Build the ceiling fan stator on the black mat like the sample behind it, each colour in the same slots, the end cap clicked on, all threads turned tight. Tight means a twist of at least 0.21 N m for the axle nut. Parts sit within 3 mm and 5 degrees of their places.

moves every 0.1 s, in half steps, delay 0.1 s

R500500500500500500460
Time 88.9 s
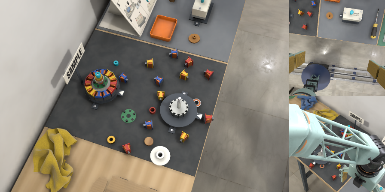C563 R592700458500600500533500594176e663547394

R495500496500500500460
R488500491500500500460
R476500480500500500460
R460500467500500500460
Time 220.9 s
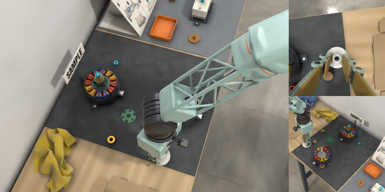C563 R500777332500600500443500418028e581606336

hold
hold
hold
R500490500
R500478500
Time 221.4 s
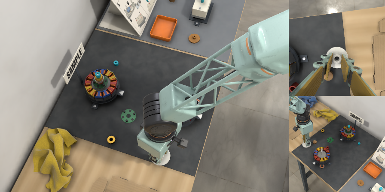C563 R500777332500600500443500418027e581606336

R502456505
R506440513
R515422532
R522412552
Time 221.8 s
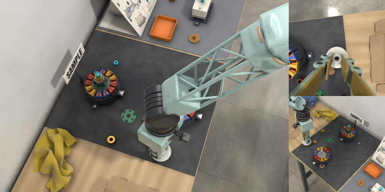C563 R501766334499600500443499418027e585600337

R533412578
R542424594
R546444605
R546464605
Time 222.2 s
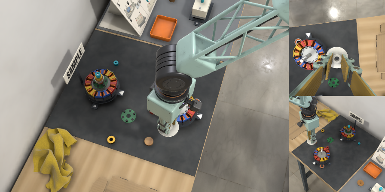C563 R509749351498600499443498418026e596585347

R541484596
R534496582
R525500557
R514502534503500497500
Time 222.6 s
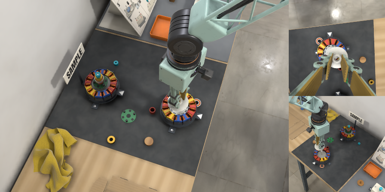C563 R517745370499600499443498418026e602579359

R505502515
R500502504
hold
hold
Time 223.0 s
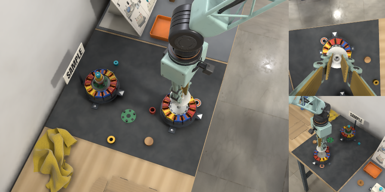C563 R518745373500600500443500418026e603579361

R500506500
R500510500
R500512500
R500510500
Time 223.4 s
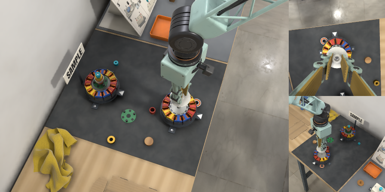C563 R518747373500600500443500418026e602580361

R500516500
R500522500
R499530502
R500532500
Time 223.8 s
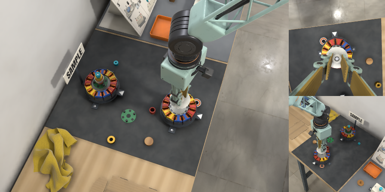C563 R518751374500600500443500418026e600582361

R500536500
R500534500
R500534500
R500534500
